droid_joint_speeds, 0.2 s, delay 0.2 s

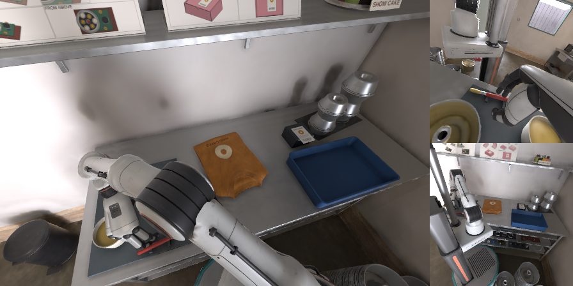R joints -85 51 73 -120 -124 88, 65 481 946, 13 -30 -94, -74 -66 11, 44, tips 22 34 176, 34 99 178, 9 99 178, -14 57 94, -30 55 84. Torso joints 583. Base. Head 26 50. Camera 8 194 1645, 58 28 -77, 44 -90 0

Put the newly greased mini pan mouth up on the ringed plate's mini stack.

[0.01, -0.21, -0.01, 0.21, -0.34, 0.27, 0.67, 0.000, 0.000, 0.000, 0.000, 0.000, 0.000, 0.000, 0.000, 0.000, 0.000, 0.000, 0.000, 0.000, 0.000, 0.000, 0.000, 0.000, 0.000, 0.00, 0.00, 0.00]
